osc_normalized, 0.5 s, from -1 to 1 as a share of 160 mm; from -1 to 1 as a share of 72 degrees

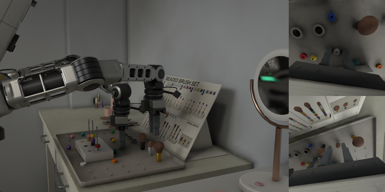R 591 -93 847, 0 0 -100, 2 -100 0, 29. L 499 23 771, 0 0 -100, -24 -97 0, 31. Base. Camera 227 -1116 1147, 30 94 -16, 95 -30 0

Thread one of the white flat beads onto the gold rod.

[0.000, 0.000, 0.000, 0.000, 0.000, 0.000, 0.48, 0.002, 0.002, -0.003, 0.000, 0.000, 0.000, 0.76, 0.000, 0.000, 0.000]
